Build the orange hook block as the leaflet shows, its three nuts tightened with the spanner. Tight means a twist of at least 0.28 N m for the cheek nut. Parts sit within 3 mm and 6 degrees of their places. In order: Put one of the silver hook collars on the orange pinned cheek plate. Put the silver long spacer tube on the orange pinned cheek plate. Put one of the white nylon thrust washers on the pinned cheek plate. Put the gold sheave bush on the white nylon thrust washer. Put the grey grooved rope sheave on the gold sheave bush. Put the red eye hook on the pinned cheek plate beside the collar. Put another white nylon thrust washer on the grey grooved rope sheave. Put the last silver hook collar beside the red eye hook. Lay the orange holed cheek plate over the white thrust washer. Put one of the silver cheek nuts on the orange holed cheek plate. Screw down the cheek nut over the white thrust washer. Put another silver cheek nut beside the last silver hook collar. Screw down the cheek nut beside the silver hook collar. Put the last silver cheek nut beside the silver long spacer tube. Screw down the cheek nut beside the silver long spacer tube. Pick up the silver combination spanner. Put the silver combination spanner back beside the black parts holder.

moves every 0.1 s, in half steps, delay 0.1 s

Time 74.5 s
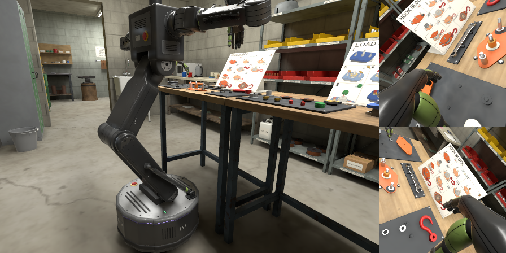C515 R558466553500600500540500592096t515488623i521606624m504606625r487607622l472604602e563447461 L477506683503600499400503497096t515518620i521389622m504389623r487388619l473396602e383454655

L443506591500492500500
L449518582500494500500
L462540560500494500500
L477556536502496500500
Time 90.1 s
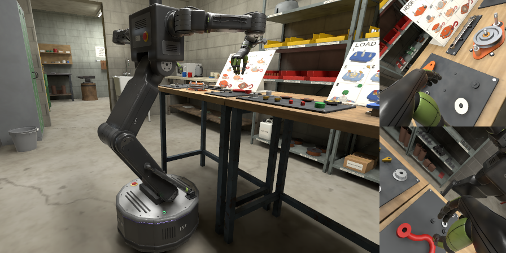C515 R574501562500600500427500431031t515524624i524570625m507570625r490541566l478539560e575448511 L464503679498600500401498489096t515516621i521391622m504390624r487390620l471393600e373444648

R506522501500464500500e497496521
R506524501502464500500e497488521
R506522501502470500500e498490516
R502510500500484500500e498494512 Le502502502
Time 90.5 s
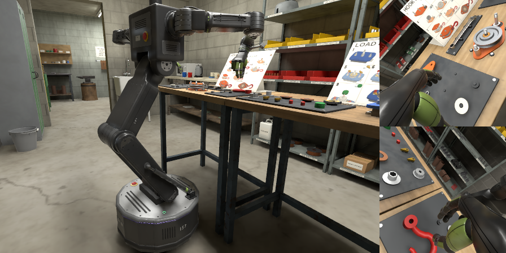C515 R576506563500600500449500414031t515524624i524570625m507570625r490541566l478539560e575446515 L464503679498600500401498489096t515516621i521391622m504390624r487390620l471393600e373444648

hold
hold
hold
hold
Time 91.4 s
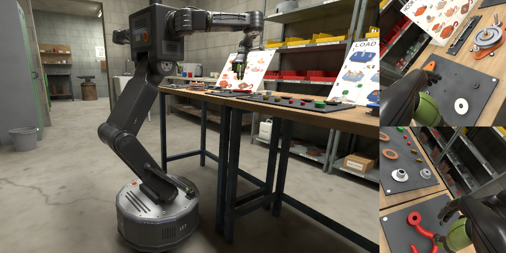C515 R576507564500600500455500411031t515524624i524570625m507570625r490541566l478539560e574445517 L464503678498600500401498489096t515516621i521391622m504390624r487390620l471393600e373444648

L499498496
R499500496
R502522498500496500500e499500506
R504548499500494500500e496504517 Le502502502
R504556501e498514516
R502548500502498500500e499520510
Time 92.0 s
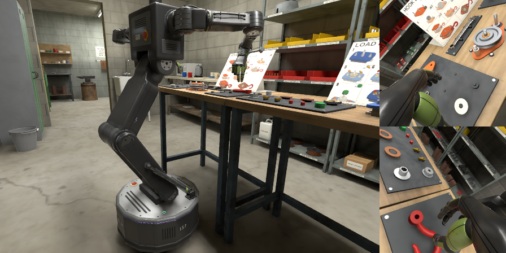C515 R577512564500600500457500410031t515524624i524570625m507570625r490541566l478539560e574446518 L464503678498600500401498489096t515516621i521391622m504390624r487390620l471393600e374443648

R500526498
hold
hold
hold
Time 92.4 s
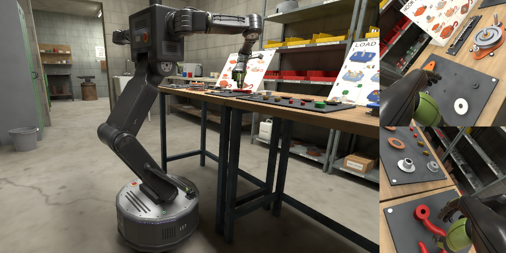C515 R577519564500600500458500409031t515524624i524570625m507570625r490541566l478539560e574448519 L464503678498600500401498489096t515516621i521391622m504390624r487390620l471393600e373445648

R502508498
R504520497498498500500
R502528498
R500530498
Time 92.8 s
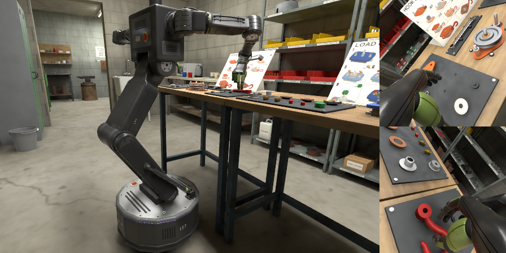C515 R578522564500600499459499409031t515524624i524570625m507570625r490541566l478539560e574450520 L464503678498600500401498489096t515516621i521391622m504390624r487390620l471393600e373445648

R500522498
R500512498
hold
R499502496
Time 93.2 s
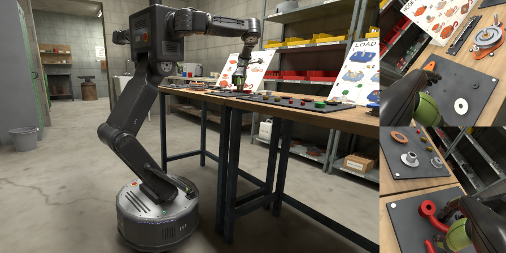C515 R577526564500600499459499409031t515524624i524570625m507570625r490541566l478539560e573452521 L464503678498600500401498489096t515516621i521391622m504390624r487390620l471393600e373445648

Rt500505500i500495500m500495500
hold
Ri500495500
Rt500506500i500495500m500495500
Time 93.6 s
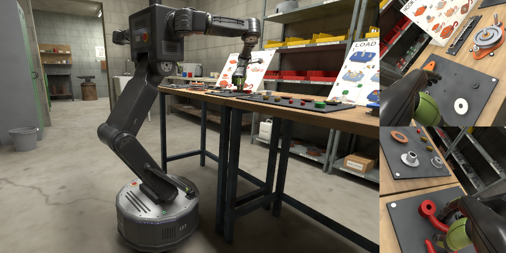C515 R578526564500600500459500409025t515526625i524565625m507566625r490541566l478539560e573452521 L464504678498600500401498489096t515516621i521391622m504390624r487390620l471393600e373445648

Rt500506500i500495500m500495500
Ri500495500m499500500
Rt500507500i500494500
Rt500507500i500499500
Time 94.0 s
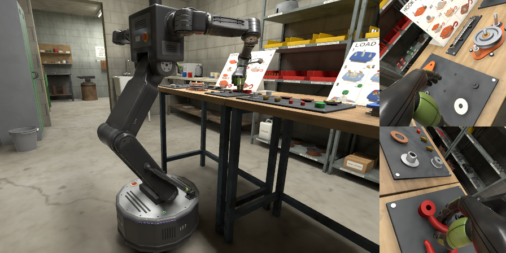C515 R578526564500600500459500409018t515529625i524561626m506564625r490541566l478539560e573452521 L464503678498600500401498489096t515516621i521391622m504390624r487390620l471393600e373445648

Rt500508499m500501500
Rt501510497i499495498m500496499l501500499
Rt502523490i498486495m500489495r500500497l501500498
R499504494t504535483i496479492m499483493l501500497
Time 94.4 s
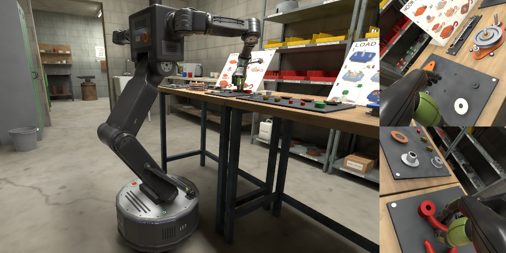C515 R578526565500600500459500409014t515533625i524560626m506563625r490541566l479539559e573452521 L464504678498600500401498489096t515516621i521391622m504390624r487390620l471393600e373445648

Rt505537481i496478491m499483492r500500497
Rt505537481r500500497l501500497
Ri495480491m500485493r500500497
Ri491483492l500500498
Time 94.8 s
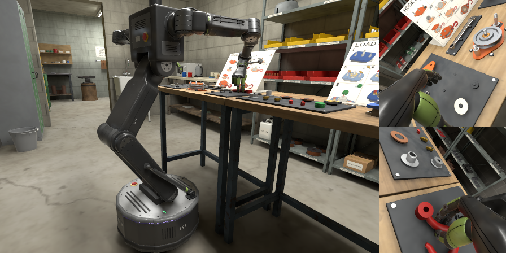C515 R578526564500600500459500409010t515533624i529555625m506562624r490540562l479539556e573452521 L464503678498600500401498489096t515516621i521391622m504390624r487390620l471393600e373445648

Rr500500497l500500498
R498500498
R498484498t509537481i498480491r500501497l500501498
R498464498500502500500
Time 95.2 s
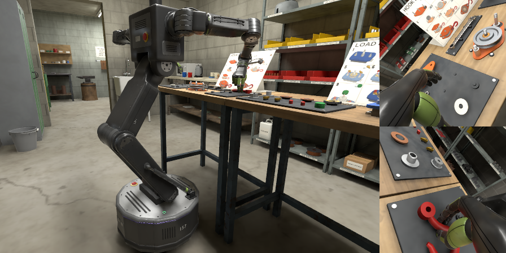C515 R578526564500600499459499409011t512534624i521558625m506561624r490540559l479539554e573452521 L464503678498600500401498489096t515516621i521391622m504390624r487390620l471393600e373445648

R498444498502510500500
R498434498500522500500i504478490m500488494r500501498l500501499
R494440503500530500500e501476492
R493454505500536500500e501482494
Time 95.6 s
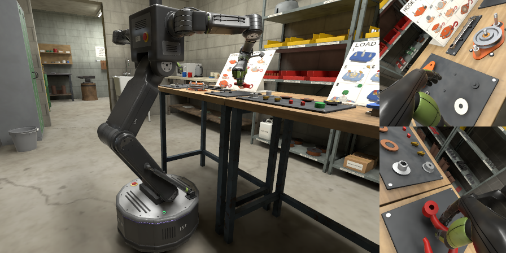C515 R577515564500600499449499414010t515534624i520559626m506559624r490542557l478541552e574449519 L464503678498600500401498489096t515516621i521391622m504390624r487390620l471393600e373444648

R489464508500536500500t505538481i497479491m499487494r499501499l500501499e501486496 Le502496500
R487472510500536500500t506537481i496481491e501494494
R484476513500538500500e501494496 Le502508502
R482480513500538500500i500478490r500501500e501496492
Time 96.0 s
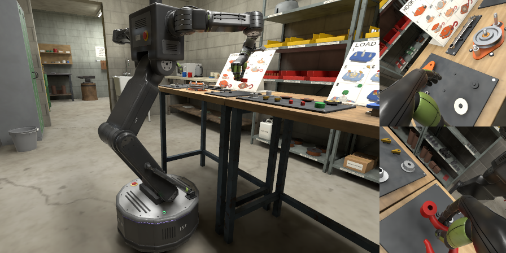C515 R575508567500600499428499430011t514534624i521559626m506560624r490542556l478542551e574446518 L464503678498600500401498489096t515516621i521391622m504390624r487390620l471393600e374443648

R479486511500536500500e501500492 Le502508502
R482486513502536500500i495481492e501494492
R482494513500536500500t506536482i492487494m498484492 Le502508502
R482490513500538500500t507535484i493488495m498485493
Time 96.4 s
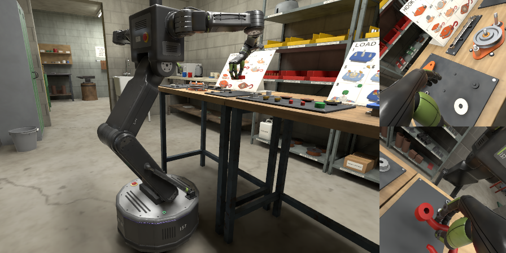C515 R571507570500600499412499453011t513533624i525556625m507562625r490543556l478542551e574445516 L464504678498600500401498489096t515516621i521391622m504390624r487390620l471393600e373445648

R482490515502538500500t508534484i497484493m499486493
R482498513502536500500t507535483i496482492
R482496513502536500500
R483496511500536500500
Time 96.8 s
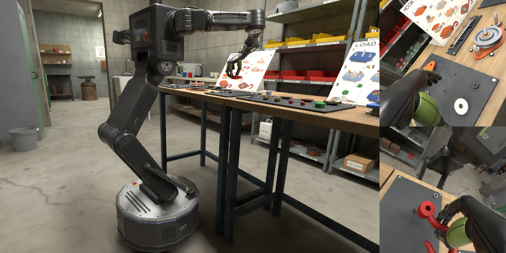C515 R567506574500600499402499479011t515534624i524558626m506561624r490543556l478542551e575445513 L464504678498600500401498489096t515516621i521391622m504390624r487390620l471393600e373444648

R483494511500536500500
R483494511500536500500t506536482i497480491m499486493
R482496513502536500500t506537481
R484496513502536500500
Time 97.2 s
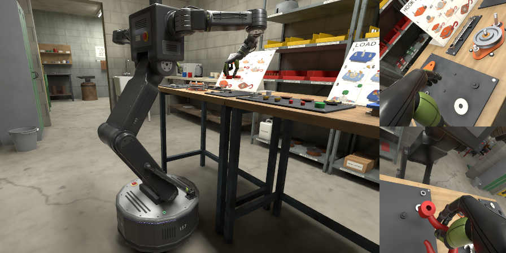C515 R563506577499600499400499506011t515534624i524558626m505561624r490543556l478542551e575445509 L464503678498600500401498489096t515516621i521391622m504390624r487390620l471393600e373444648

R483494511500538500500i496480491
R483494511500538500500e500494476
R483494511502536500500e499490480 Le503504504
R484494513502536500500e499490480
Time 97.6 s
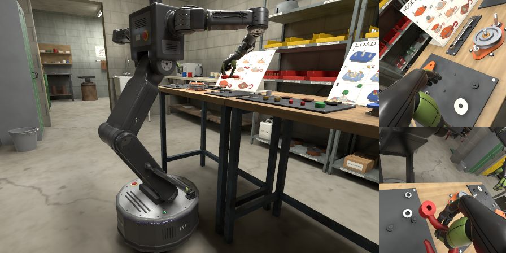C515 R560506580499600499406499533011t515534624i522559626m505561624r490543556l478542551e575445504 L464503678498600500401498489096t515516621i521391622m504390624r487390620l471393600e374443648

R481498511500536500500i497479490e499498478
R484490513502536500500e499492480
R483494511500536500500e498488486
R483496511500538500500i504475489m501490496e498488486
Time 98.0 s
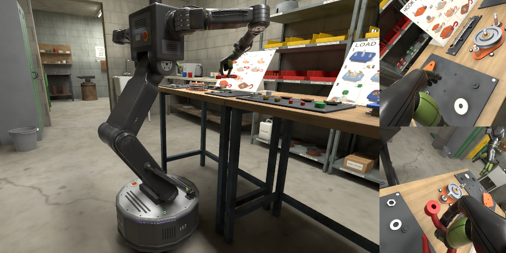C515 R556506583499600500418499557010t516534624i516560625m504558623r490543556l478542551e575444499 L464503678498600500401498489096t515516621i521391622m504390624r487390620l471393600e373444648

R483496511500538500500e498490486
R484490513502536500500t503537481e498484488
R481498511500536500500i499477489m500489494e498480498
R482496513500536500500i498478490m499488494e498476498
